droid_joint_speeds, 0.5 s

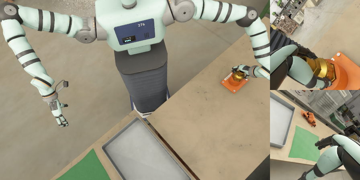R joints -2 133 -20 125 90 -21 53, 377 -413 341, 0 0 -100, 100 0 0, 81, tips 13 -10 103, 18 89 104, 3 90 105. L joints 24 79 -57 66 -110 111 -22, 237 567 93, -1 0 -100, 88 48 -1, 53, tips 18 -6 105, 19 -70 106, 3 -72 106. Torso joints 373. Base. Camera 692 11 1112, -43 -8 -90, 15 98 -16

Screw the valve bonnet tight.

[0.00, 0.00, 0.00, 0.00, 0.00, 0.00, 0.00, 0.00, 0.000, 0.000, 0.000, 0.000, 0.000, 0.000, 0.000, 0.000, 0.000, -0.08, 0.36, 0.17, 0.30, 0.29, 0.11, 0.28, 0.12, -0.006, 0.018, 0.000, -0.002, -0.021, 0.000, 0.000, -0.015, 0.000, 0.000, 0.000, 0.000, 0.000]
